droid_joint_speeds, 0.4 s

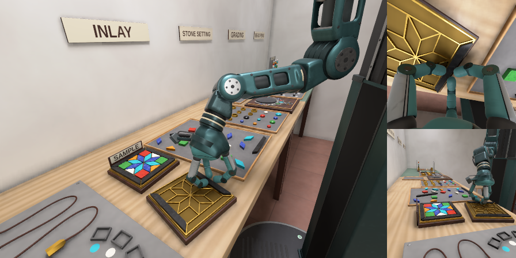R joints -26 -14 100 25 -54 142, 302 150 20, -3 1 -100, -57 -82 1, 16, tips 0 -21 137, 12 7 136, -13 7 136. Torso joints 811. Base. Camera 226 534 352, 27 -87 -41, -96 -27 -5

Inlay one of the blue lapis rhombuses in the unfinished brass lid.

[0.00, 0.00, 0.00, 0.00, 0.00, 0.00, 0.76, 0.000, -0.019, -0.002, 0.027, 0.015, 0.000, -0.024, 0.012, 0.000, 0.000, 0.000, 0.000, 0.000]
